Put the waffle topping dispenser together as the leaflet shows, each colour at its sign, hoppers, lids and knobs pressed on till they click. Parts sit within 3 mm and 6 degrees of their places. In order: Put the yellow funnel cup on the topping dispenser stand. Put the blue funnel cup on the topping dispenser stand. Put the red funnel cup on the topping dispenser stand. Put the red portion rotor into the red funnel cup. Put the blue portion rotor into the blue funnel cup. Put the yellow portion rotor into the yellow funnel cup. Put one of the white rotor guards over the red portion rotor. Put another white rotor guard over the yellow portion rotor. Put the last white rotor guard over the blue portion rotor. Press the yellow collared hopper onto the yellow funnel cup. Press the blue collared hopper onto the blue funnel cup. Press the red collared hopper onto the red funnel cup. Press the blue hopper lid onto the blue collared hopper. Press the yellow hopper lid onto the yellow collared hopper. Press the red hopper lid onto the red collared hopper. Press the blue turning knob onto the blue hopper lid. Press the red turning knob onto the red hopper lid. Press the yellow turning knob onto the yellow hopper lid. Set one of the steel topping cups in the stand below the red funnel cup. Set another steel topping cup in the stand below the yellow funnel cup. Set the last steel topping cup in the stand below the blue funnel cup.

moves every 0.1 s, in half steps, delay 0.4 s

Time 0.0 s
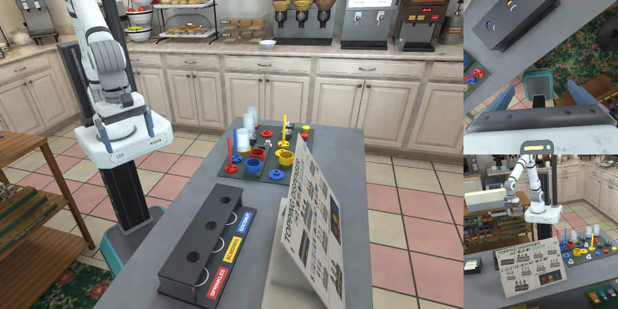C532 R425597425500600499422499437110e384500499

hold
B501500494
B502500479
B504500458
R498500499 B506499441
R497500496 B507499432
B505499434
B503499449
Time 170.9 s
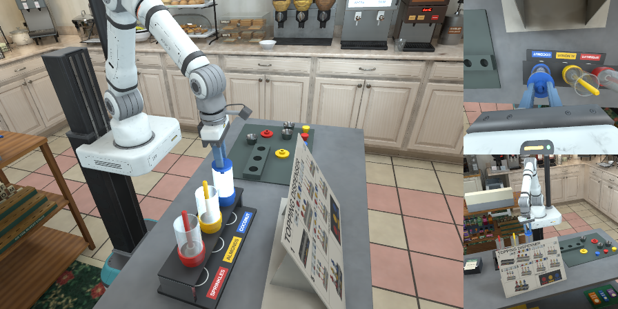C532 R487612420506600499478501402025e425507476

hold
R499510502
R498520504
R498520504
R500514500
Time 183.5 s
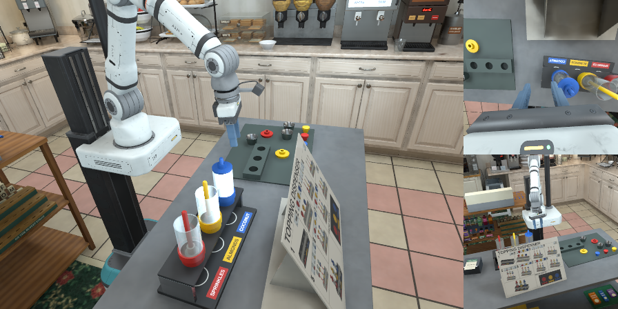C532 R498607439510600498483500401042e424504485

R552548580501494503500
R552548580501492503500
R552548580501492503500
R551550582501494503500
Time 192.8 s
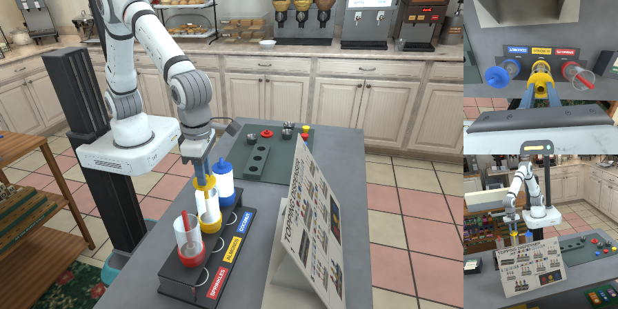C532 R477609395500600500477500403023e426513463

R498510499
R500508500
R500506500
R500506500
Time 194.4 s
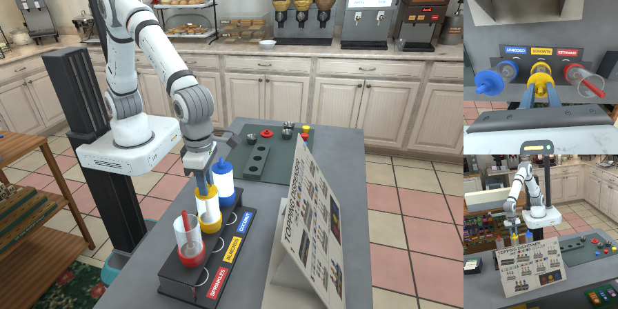C532 R477616395500600500477500403023e428515461

R499536502
hold
hold
R499526502
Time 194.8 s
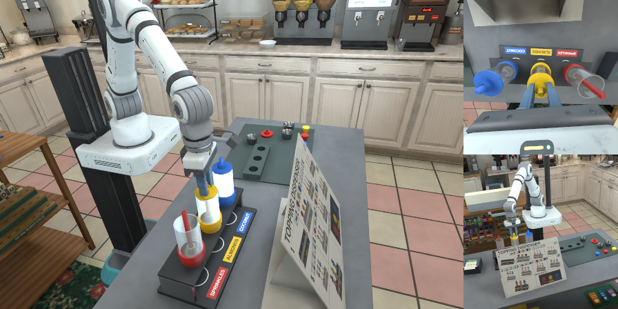C532 R477616395501600499477499403023e428515461

R499516502
R499508502
R499502502
R499500502
hold
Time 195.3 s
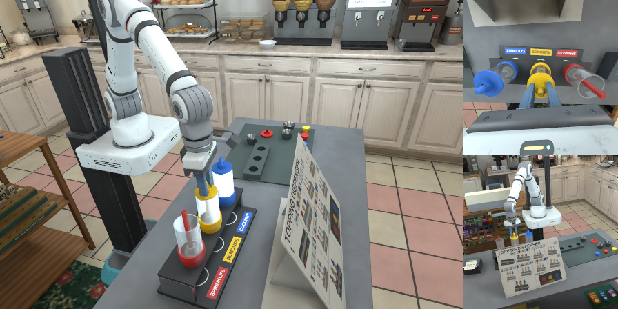C532 R477616395501600499477499403023e428515461

hold
hold
hold
hold
hold
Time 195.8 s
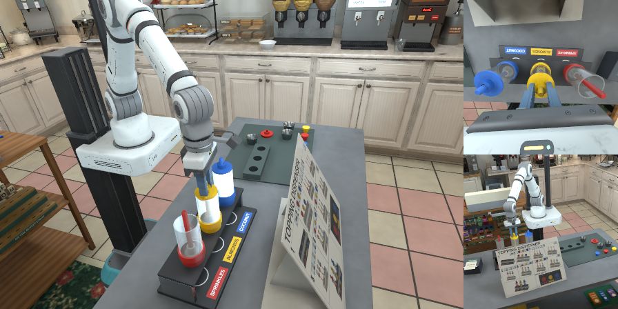C532 R477616395500600499477500403023e428515461

R499502502502500501519
hold
hold
R500500500
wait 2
R500486500
R501464498
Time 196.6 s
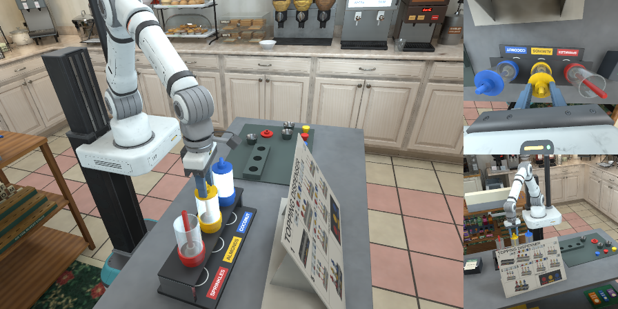C532 R477617395500600500477500403040e428515461

R502434501
R502410508
R511412531500496500500
R521434561500494500500
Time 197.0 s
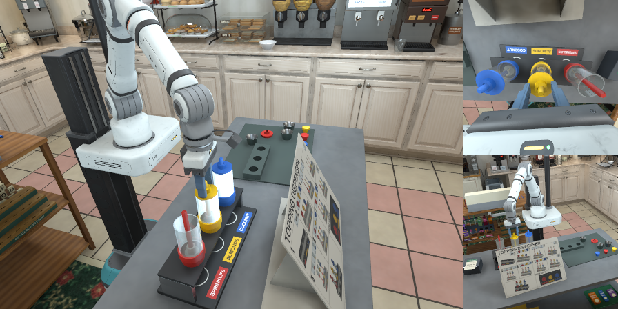C532 R477615395500600500477500403042e428515461

R531470587500492500500
R534506598500490500500
R535530600502490501500
R535536600502490501500
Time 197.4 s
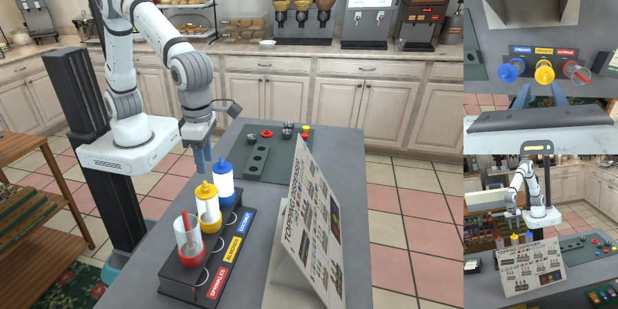C532 R478597399500600500479500402042e424510467

R535536600500490500500
R533536599501490498500
R533538599503490499500
R534538598502490501500
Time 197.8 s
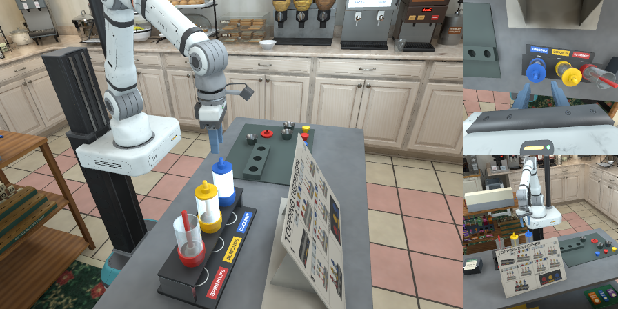C532 R486599420500600500485500401042e423506478

R536536599500490500500
R535536600501490498500
R533536599501490498500
R534538598500490500500
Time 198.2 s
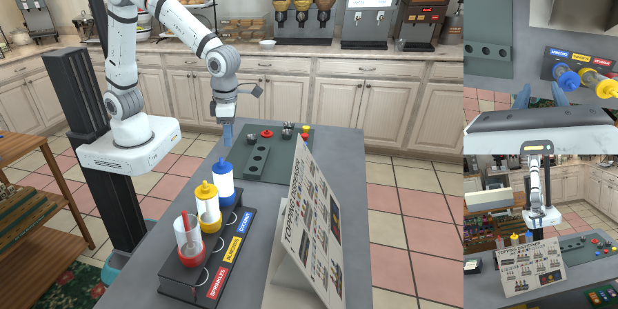C532 R493607441500600500493500400042e425504485

R536538599500490500500
R535538600502490501500
R533536599503490499500
R534536598501490498500
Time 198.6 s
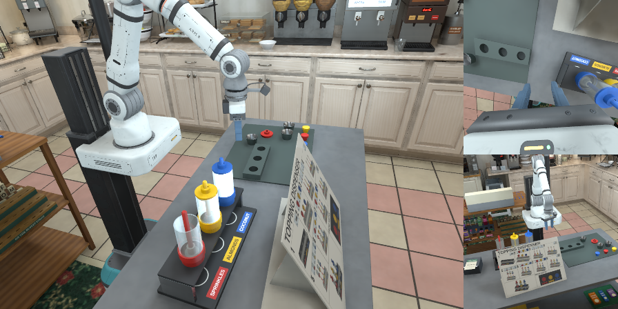C532 R501615463500600500500500400042e429505491

R534536598500490500500
R536538599502490501500
R536538599503490499500
R534536598501488498500
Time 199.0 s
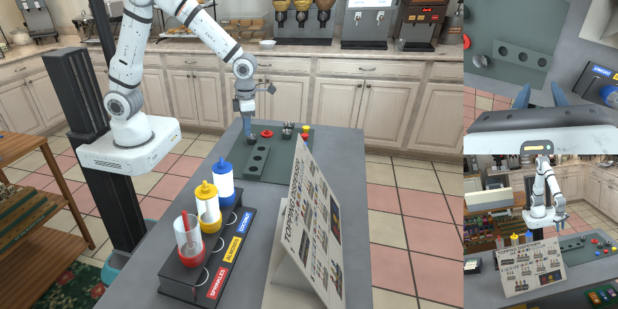C532 R508624484500600500508500400042e436507497

R533536599501488498500
R535538600500490500500
R536538599500490500500
R534536598501490498500
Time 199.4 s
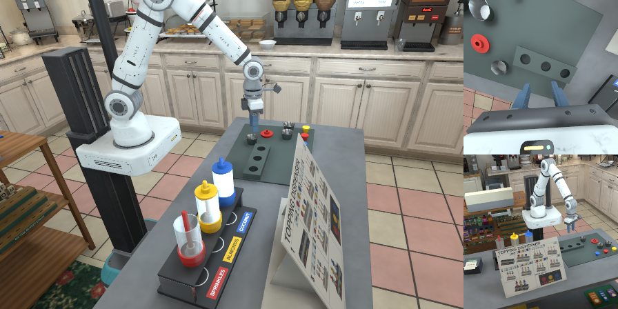C532 R516632505500600500516500401042e445511505

R534536598503490499500
R536536599502490501500
R535540596500490500500
R531544589501490498500
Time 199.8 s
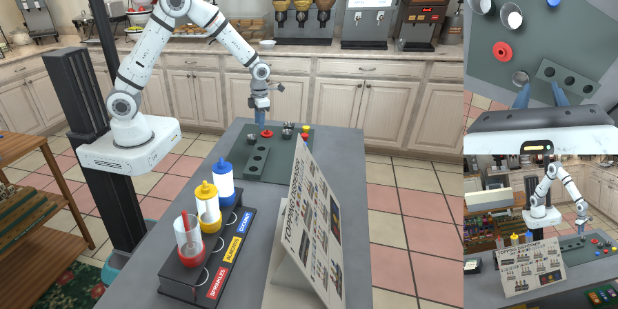C532 R523640527500600499524499403042e454518515

R524546570
R515548540501496498500
R505538516
hold
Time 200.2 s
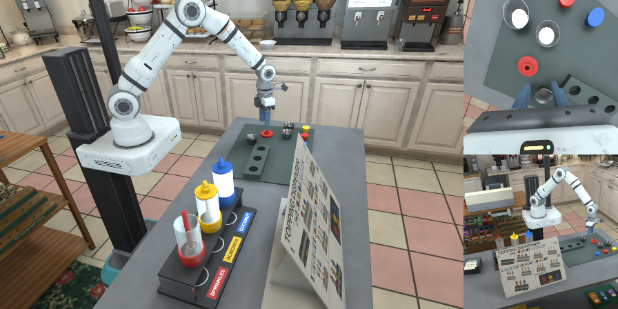C532 R530648547500600499531500405042e463527526

R500502500
hold
hold
hold
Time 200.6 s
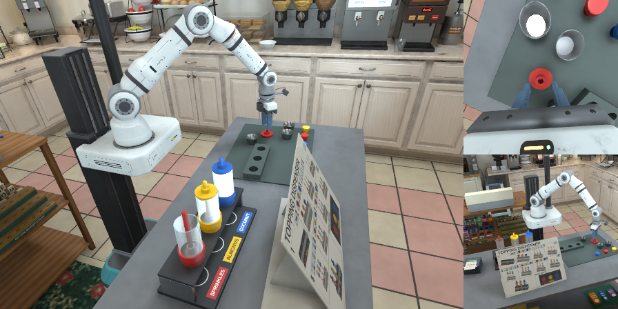C532 R533657555500600500533500406042e468535532

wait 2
R500518500
R500534500
R502540501
R502536501
R500522500
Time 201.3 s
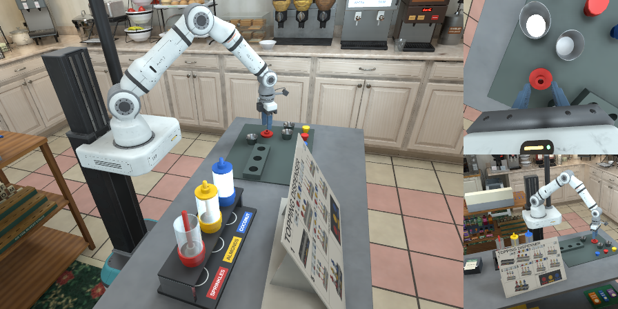C532 R533657555501600500533500406042e469535532

hold
hold
hold
hold
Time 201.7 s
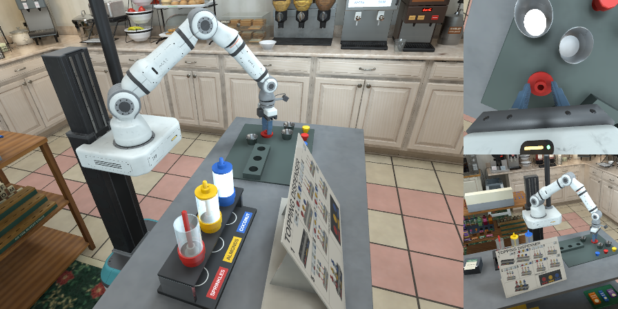C532 R533664555500600500533500406042e472540533

R500498500500500500469
hold
hold
hold
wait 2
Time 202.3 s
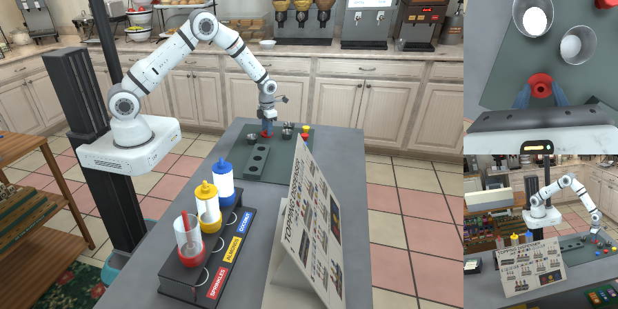C532 R533665555501600500533500406042e472540534

R498486499
R499464497
R493444478500502500500
R483438448500504500500
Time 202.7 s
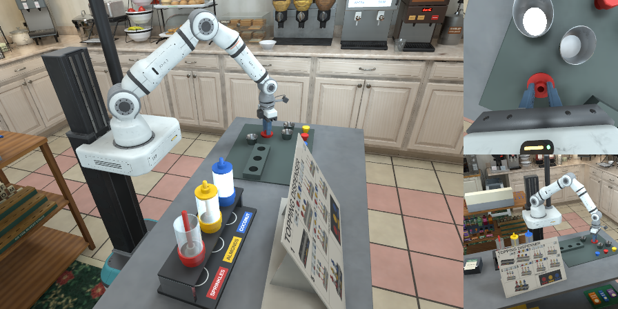C532 R534665555501600500533500406024e472540534

R475444421502506501500
R470452407501508503500
R468456403499510502500
R466458402497508501500
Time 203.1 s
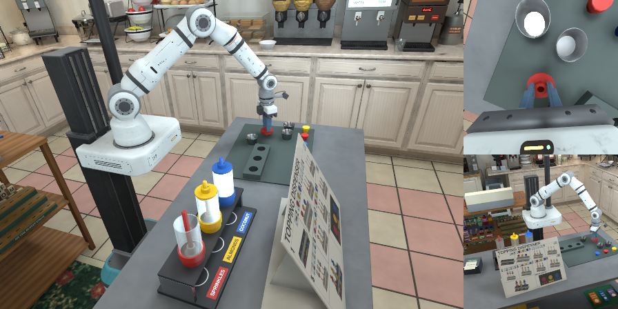C532 R533659554501600500533500406024e469536532

R466458402498508499500
R469458402500508500500
R469458402499508502500
R467458401499508502500
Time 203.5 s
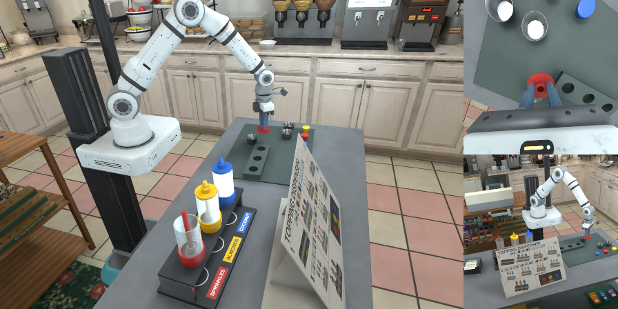C532 R527648535500600501527501404024e462525521

R468458403500508500500
R468458403500508500500
R469458402497508501500
R469458402497508501500
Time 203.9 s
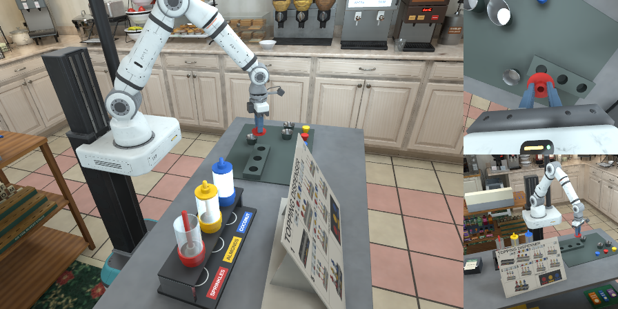C532 R520639514500600501522501402024e453516510

R469458402500508500500
R469458402500510500500
R468458403499510502500
R468458403497508501500
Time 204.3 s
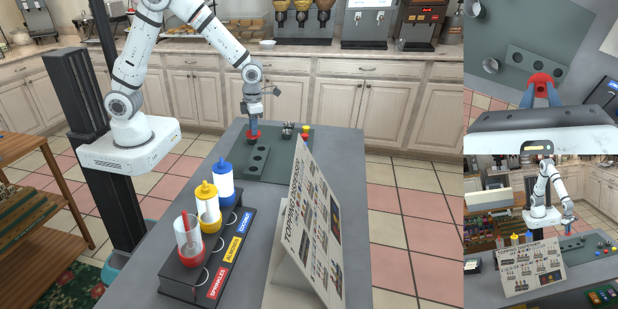C532 R513630493500600501516501401024e444510500

R469458402498508499500
R469458402500508500500
R469460402500508500500
R469460402499508502500
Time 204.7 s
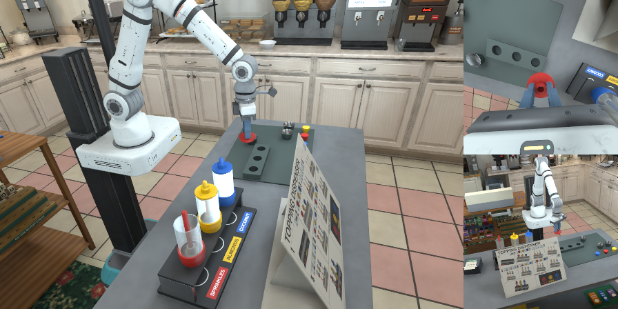C532 R506621472500600501509501400024e435507493

R469458402499508502500
R469458402500508500500
R469458402498508499500
R469458402497508501500
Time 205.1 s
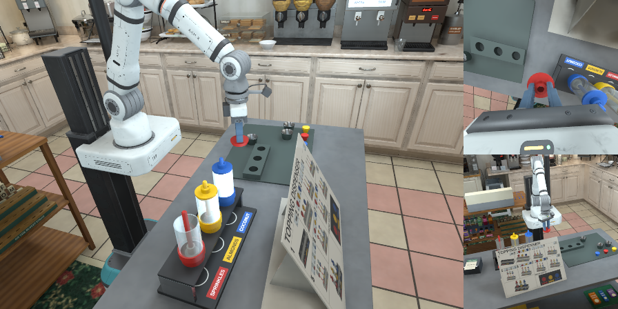C532 R499612450500600501503501400024e429505487

R469460402499508502500
R469460402500508500500
R469460402500508500500
R467458401500508500500
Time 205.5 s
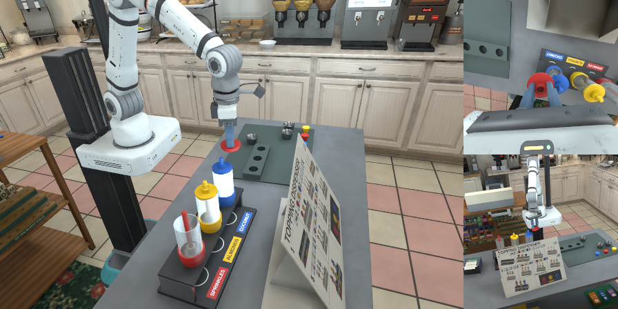C532 R492603429500600501497501400024e426506481

R469458402498508499500
R469460402497508501500
R469462402499508502500
R468466399500508500500
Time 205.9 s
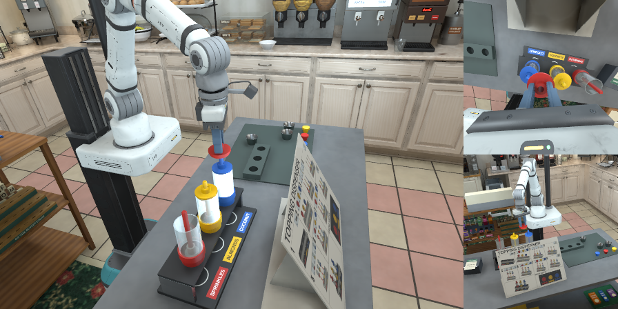C532 R485594408500600501491501400024e425508473

R468492403500508500500
R471528414498508499500
R480556439498506499500
R490564468
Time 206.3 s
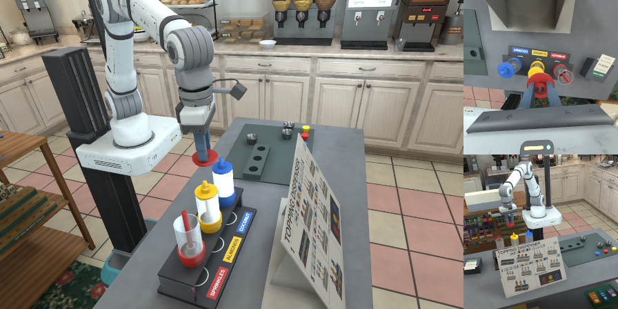C532 R479585387500600500485500401024e426514461

R496552491
R500534500
R499518502
R499508502
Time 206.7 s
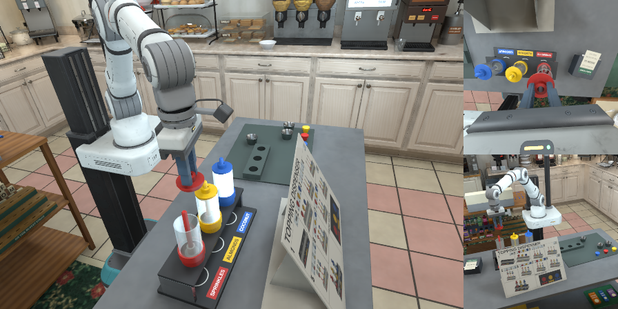C532 R473590369500600501479501402024e427522449

hold
hold
hold
hold
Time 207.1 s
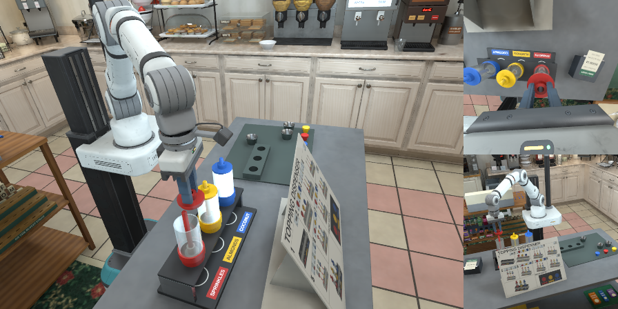C532 R472598368500600500479500402024e427524447

R484510505
R468524508
R469530506
R482530504
R492526502
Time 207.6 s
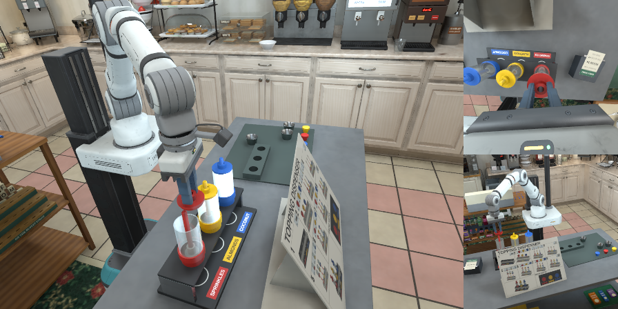C532 R472598368500600500479500402024e427523447

R497518501
R500514500
R500512500
R500508500
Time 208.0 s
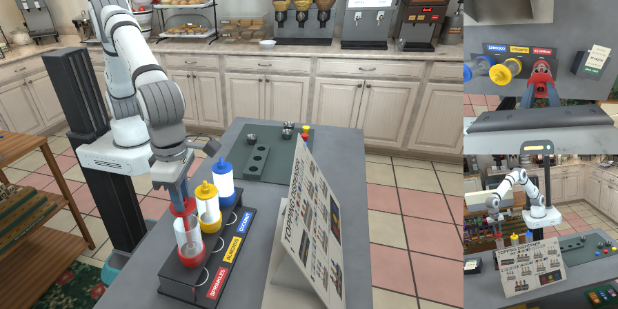C532 R467605369500600500479500402024e425522448

hold
hold
hold
hold
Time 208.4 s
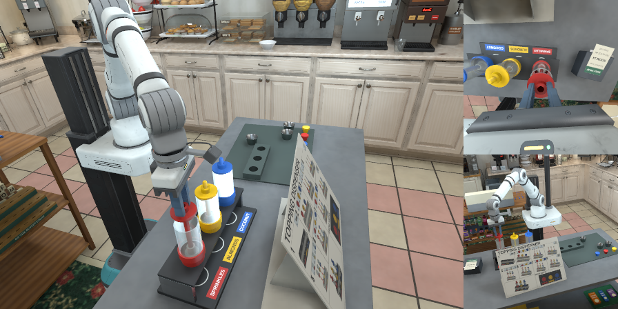C532 R467608369500600500479500402024e425522447

R500508500
R500518500
R500522500
R500520500
R500516500
R500512500
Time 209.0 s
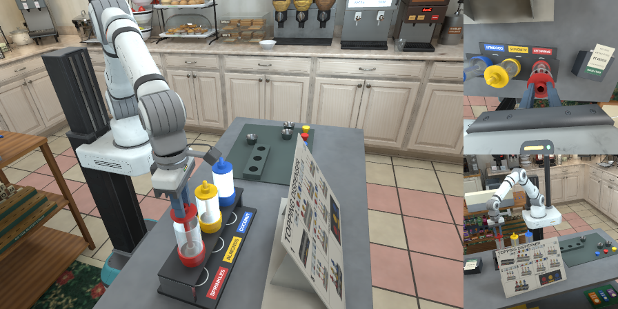C532 R467609369500600500479500402024e425523447

R500508500
R500506500
R500506500
R500508500
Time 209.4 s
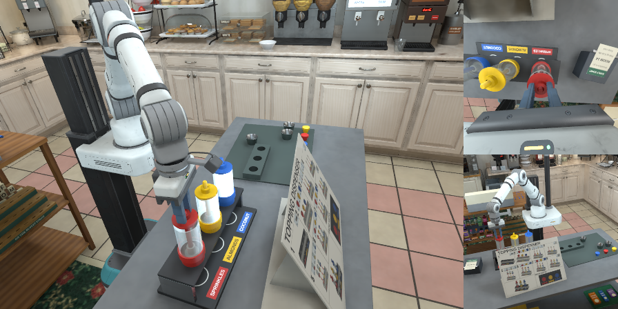C532 R467613369500600500479500402024e426524446

R500510500
R500512500
R500512500
hold
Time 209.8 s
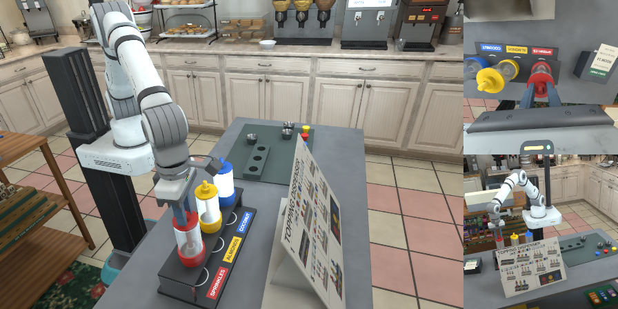C532 R467614369500600500479500402024e426524446

hold
hold
hold
R500512500
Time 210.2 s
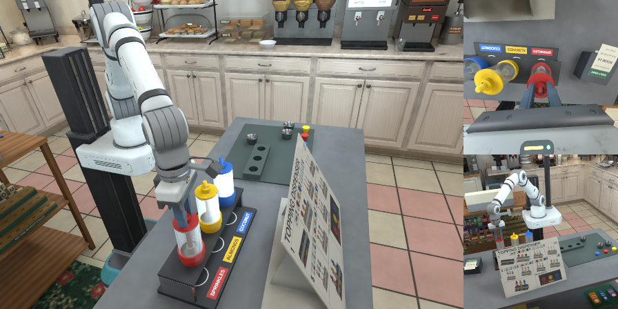C532 R467616369501600500479500402024e426524446

R500520500
R499526502
R500532500
R499534502
R500536500
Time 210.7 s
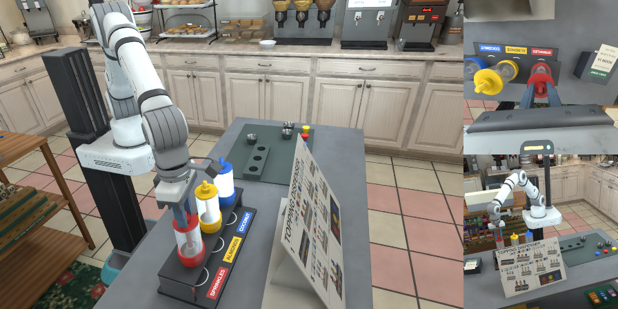C532 R467616369501600500479500402024e426524445

R500536500
R500534500
R500526500
R500516500
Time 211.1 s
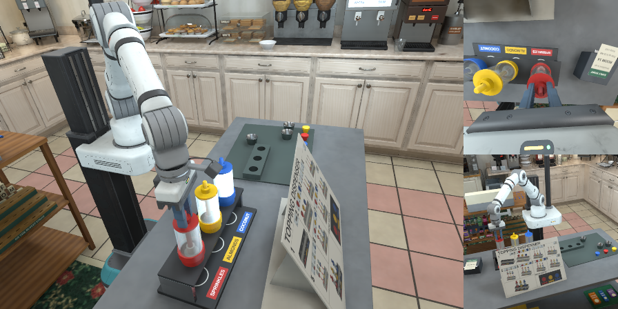C532 R467616369501600499479499402024e426525445

R500508500
R500500500
hold
R499500502
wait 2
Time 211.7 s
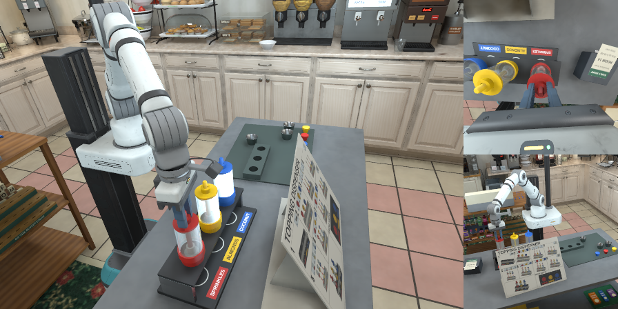C532 R467616369501600499479500402024e426525445

R499500502502500501527
hold
hold
hold
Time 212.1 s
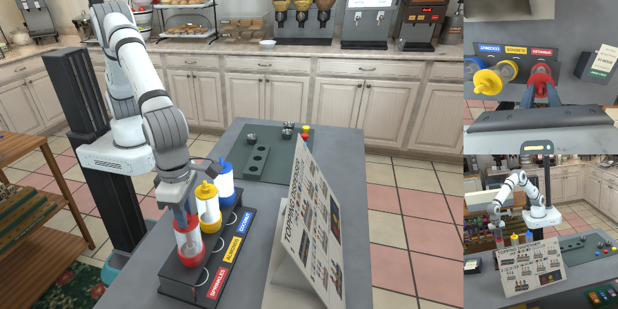C532 R467616369501600500479500402024e426524446

hold
hold
R500496500
R500474500
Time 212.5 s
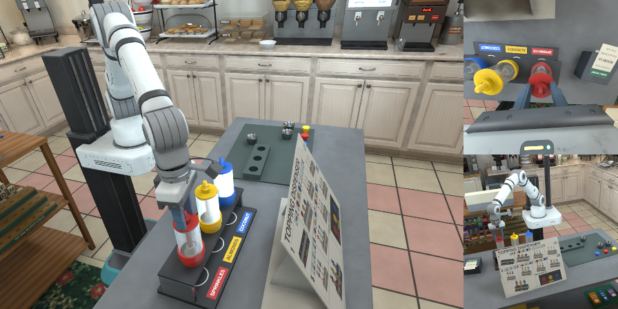C532 R467616369500600500479500402043e426525445

R500448500
R505424507
R514416521
R535444548500498500500
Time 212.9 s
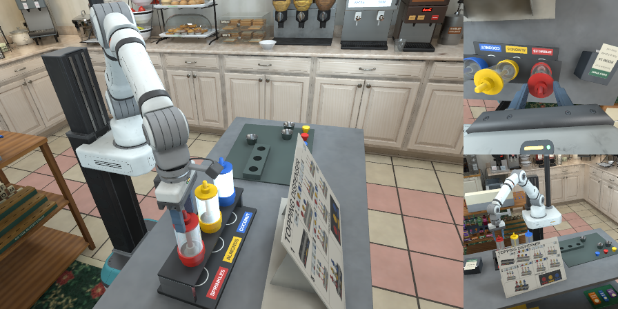C532 R467616369500600500479500402051e426525445

R552484576500496500500
R559516589500494500500
R559526589500494500500
R557530588502496501500
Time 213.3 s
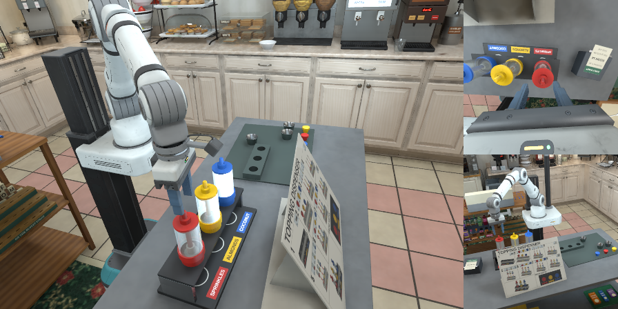C532 R468602371500600500479500402051e425521450

R557532588502496501500
R559532589500494500500
R559530589500494500500
R556530589500496500500
